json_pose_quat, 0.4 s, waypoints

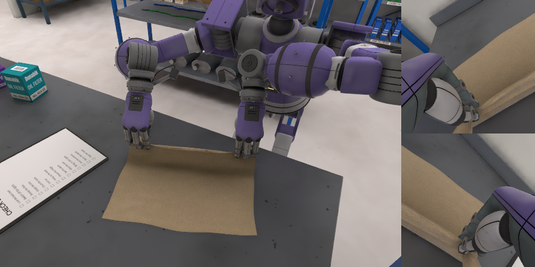R 533 -203 77, 0 0 -100, 93 36 -1, 0, tips 15 41 126, 21 52 126, 4 50 127, -13 47 121. L 442 32 78, 0 0 -100, -93 -36 0, 0, tips 16 -38 125, 22 -51 126, 4 -47 125, -13 -47 122. Camera 933 158 564, -68 -34 -65, -46 89 2
{"right": {"position": [0.533, -0.203, 0.077], "rotation": [0.002, -0.565, -0.825, 0.002], "gripper": 0.000, "thumb": [0.015, 0.041, 0.126], "index": [0.021, 0.052, 0.126], "middle": [0.004, 0.050, 0.127], "ring": [-0.013, 0.047, 0.121]}, "left": {"position": [0.442, 0.032, 0.078], "rotation": [0.001, 0.826, -0.564, -0.002], "gripper": 0.000, "thumb": [0.016, -0.038, 0.125], "index": [0.022, -0.051, 0.126], "middle": [0.004, -0.047, 0.125], "ring": [-0.013, -0.047, 0.122]}}

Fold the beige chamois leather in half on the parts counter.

{"right": {"position": [0.609, -0.175, 0.067], "rotation": [0.000, -0.565, -0.825, 0.002], "thumb": [0.016, 0.062, 0.118], "index": [0.020, 0.039, 0.121], "middle": [0.004, 0.043, 0.123]}, "left": {"position": [0.518, 0.060, 0.068], "rotation": [-0.003, 0.826, -0.564, -0.001], "thumb": [0.017, -0.058, 0.118], "index": [0.020, -0.040, 0.122], "middle": [0.005, -0.044, 0.124]}}
